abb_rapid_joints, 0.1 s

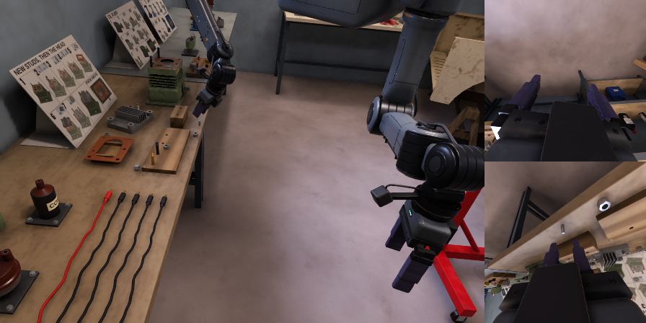R joints 4 73 -96 117 23 -72 -31, 84 -437 62, 11 -48 -87, 97 22 0, 30. L joints -3 -2 31 113 19 -105 69, 361 441 193, 13 -4 -99, 87 48 9, 94. Torso joints 629. Base. Camera 880 488 673, -63 -54 -57, -69 72 8
T_ROB_R: MoveAbsJ [4.2,72.9,-96.1,116.9,22.7,-71.9,-30.7], vmax, fine, tool0;
T_ROB_R: g_MoveTo 29.7;
T_ROB_L: MoveAbsJ [-2.7,-2.5,30.9,112.9,18.9,-105.1,69.4], vmax, fine, tool0;
T_ROB_L: g_MoveTo 94.0;
Set_torso [628.5];
Set_base [0.0,0.0,0.0];

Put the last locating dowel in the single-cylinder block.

T_ROB_R: MoveAbsJ [4.1,72.8,-96.0,116.7,22.5,-71.8,-30.5], vmax, fine, tool0;
T_ROB_R: g_MoveTo 17.7;
Set_base [-0.1,-0.1,0.0];
